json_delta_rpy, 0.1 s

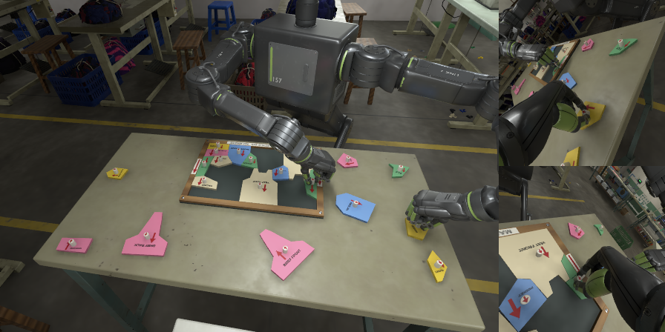R 317 203 30, -2 0 -100, -77 64 1, 1, tips 15 34 125, 16 56 126, 6 44 67, -10 41 59, -21 40 54. L 312 480 24, 0 -4 -100, 19 98 -4, 1, tips 15 -34 124, 16 -56 125, 7 -43 71, -10 -40 63, -21 -40 56. Base. Camera 867 366 608, -60 -42 -69, -55 84 -3

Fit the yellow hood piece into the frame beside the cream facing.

{"right": {"position": {"x": -0.2, "y": 0.8, "z": -0.4}, "grip": 0.00}, "left": {"grip": 0.00}}
